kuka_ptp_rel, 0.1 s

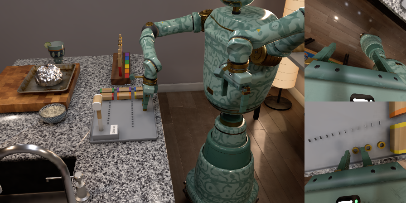R joints 89 17 -103 94 99 -92 124, 480 -53 39, 19 -6 -98, -27 -96 0, 32. L joints 18 135 -13 127 152 -81 42, 297 402 273, 0 0 -100, 0 -100 0, 110. Torso joints 386. Base. Camera 870 1189 837, -28 -81 -52, -94 34 -2

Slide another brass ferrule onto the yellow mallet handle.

R: PTP_REL {A1 -0.75, A2 -0.06, A3 -0.24, A4 -0.31, A5 -0.96, A6 0.57, A7 -0.17}
